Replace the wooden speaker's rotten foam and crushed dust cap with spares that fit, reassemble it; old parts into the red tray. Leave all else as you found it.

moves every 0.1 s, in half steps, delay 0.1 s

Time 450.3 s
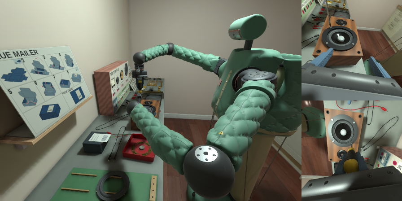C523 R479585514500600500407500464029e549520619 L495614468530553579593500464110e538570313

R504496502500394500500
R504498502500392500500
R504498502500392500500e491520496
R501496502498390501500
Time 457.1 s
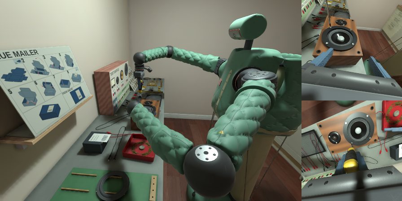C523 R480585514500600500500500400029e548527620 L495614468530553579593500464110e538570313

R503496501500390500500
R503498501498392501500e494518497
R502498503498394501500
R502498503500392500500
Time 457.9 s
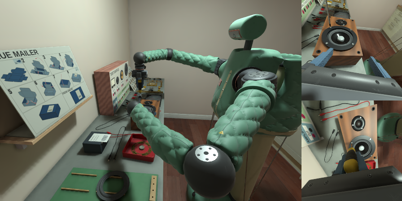C523 R479585514499600500600501508029e548532621 L495614468530553579593500464110e537570313

R503498501500392500500
R503496501500394500500e490514492
R503498501500390500500
R503498501500392500500
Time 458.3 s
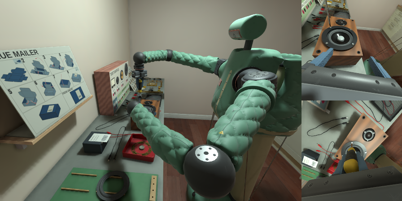C523 R479585514500600499561501579029e547535621 L495614468530553579593500464110e537570313

R503498501500392500500e490516492
R503496501500394500500
R504496502500426500500
R504498502500472500500
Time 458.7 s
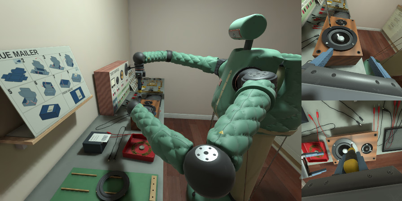C523 R479585514500600500494501600029e547537621 L495614468530553579593500464110e538570313

hold
hold
hold
R503506501
R501512502
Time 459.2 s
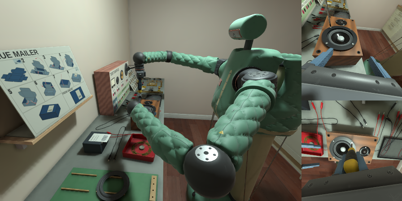C523 R479585514501600500482500598029e547537621 L495614468530553579593500464110e538570313

R502508503
R503502501498508501500
R503502501500546500500e494500494
R503502501500588500500
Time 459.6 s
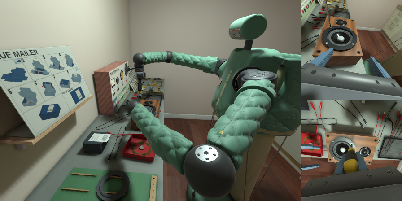C523 R479587514500600500484500599029e547538621 L495614468530553579593500464110e537570313

R504502502498604501500
R504502502498606501500e498498497
R502502503498606501500
R503502501500608500500
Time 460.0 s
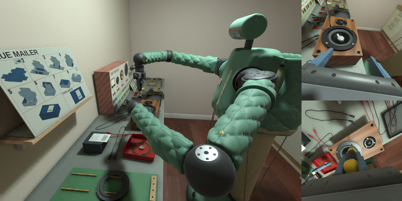C523 R479587514500600500561500579029e547535621 L495614468530553579593500464110e537570313

R503502501500608500500e493498492
R503502501498608501500
R504502502498606501500e498496497
R504502502498608501500
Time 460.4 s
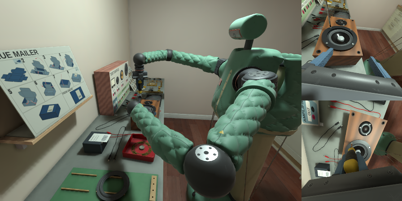C523 R479587514500600500599500511029e548533621 L495614468530553579593500464110e537570313

R503502501500606500500
R503502501500606500500
R503502501500608500500e493496492
R503502501498608501500
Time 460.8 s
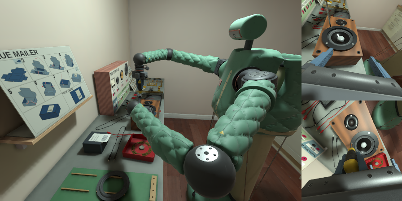C523 R479587514500600500583500445029e548532621 L495614468530553579593500464110e537570313

R503502501498606501500e497492495
R503502501498608501500
R503502501500610500500
R503502501500614500500
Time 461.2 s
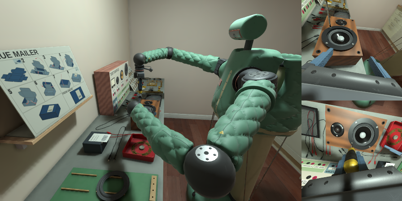C523 R480587514500600500508500400029e548528620 L495614468530553579593500464110e537570313

R503502501500614500500e492496491
R503502501498596501500
R503502501498570501500
R503502501498550501500
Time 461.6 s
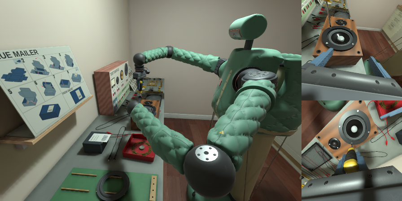C523 R480587514500600501444501417029e548526620 L495614468530553579593500464110e537570313

R502498503500482500500
hold
hold
hold
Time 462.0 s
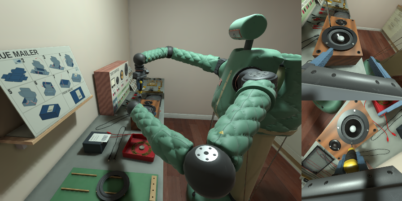C523 R480587514500600501442501419029e548527620 L495614468530553579593500464110e537570313

hold
R503498501500508500500
R503494501500516500500
R503480501500512500500
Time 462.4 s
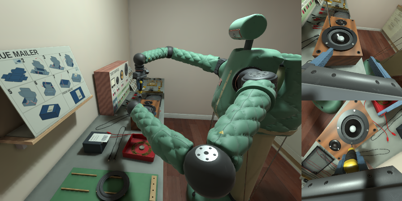C523 R480587514500600501438501421029e548527620 L495614468530553579593500464110e537570313

R504466502500500500500
R505472501500476500500e496490493
R504488500500452500500
R507496496500422500500
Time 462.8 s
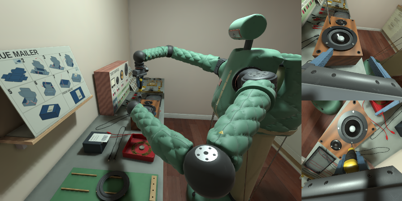C523 R480582514500600501442501419029e549524620 L495614468530553579593500464110e538570313

R509498492500398500500
R513496487500390500500
R518494483500388500500e486516488
R523494477498386501500e487510487
